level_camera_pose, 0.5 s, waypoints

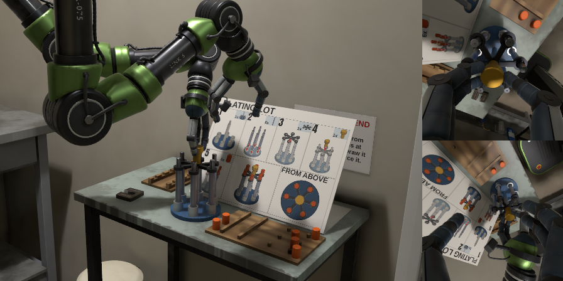R 64 250 1097, -8 96 25, -94 1 -35, 85, tips 0 -51 146, 12 51 147, -12 51 146. L -27 367 1200, 1 100 4, -24 4 -97, 25, tips 0 23 144, 12 -19 146, -12 -19 146. Camera 1389, 1 28 96, 100 -3 0
R516562524492596525406501465085t500500500i500500500m500500500 L493592550501600504476504403025t500500500i500500500m500500500

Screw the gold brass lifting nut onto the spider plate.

R516562524492597525407501465085t500499500i500501500m500501500 L493592550501600503468503405010t500491498i500509498m500508497
